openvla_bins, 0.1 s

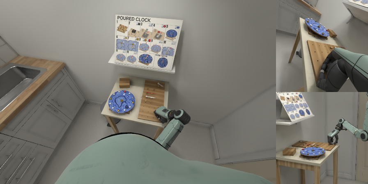R 168 213 858, 0 61 79, -58 -65 49, 2, tips 22 39 129, 24 68 130, 8 53 89, -13 49 79. Base. Head -17 53. Camera 822, 0 -61 -80

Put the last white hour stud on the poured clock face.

128 127 127 128 128 128 0 128 128 128 129 127 127 128 128 128 128 128 127 128 128 128 128 128
